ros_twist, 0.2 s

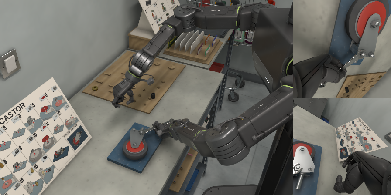R 626 -82 141, 0 0 -100, 90 43 0, 15, tips 14 20 91, 14 59 91, 5 36 62, -9 34 56, -18 33 50. L 495 -53 66, 47 -88 0, 3 2 100, 0, tips 14 -44 101, 19 -48 104, 5 -43 103, -8 -34 51, -17 -33 46. Base. Camera 580 904 938, -4 -79 -61, -100 5 0

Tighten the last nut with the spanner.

right_twist: {linear: {x: 0.000, y: 0.000, z: 0.000}, angular: {x: 0.00, y: 0.00, z: 0.00}}
right_gripper: {position: 0.015}
right_thumb: {thumb_x: 0.000, thumb_y: 0.000, thumb_z: 0.000}
right_index: {index_x: 0.000, index_y: 0.000, index_z: 0.000}
right_middle: {middle_x: 0.000, middle_y: 0.000, middle_z: 0.000}
right_ring: {ring_x: 0.000, ring_y: 0.000, ring_z: 0.000}
right_little: {little_x: 0.000, little_y: 0.000, little_z: 0.000}
left_twist: {linear: {x: -0.006, y: 0.008, z: -0.007}, angular: {x: 0.05, y: -0.08, z: -0.10}}
left_gripper: {position: 0.000}
left_thumb: {thumb_x: 0.000, thumb_y: 0.000, thumb_z: 0.000}
left_index: {index_x: 0.000, index_y: 0.000, index_z: 0.000}
left_middle: {middle_x: 0.000, middle_y: 0.000, middle_z: 0.000}
left_ring: {ring_x: 0.000, ring_y: 0.000, ring_z: -0.006}
left_little: {little_x: -0.001, little_y: 0.000, little_z: -0.006}
cmd_vel: {linear: {x: 0.000, y: 0.000}, angular: {z: 0.00}}
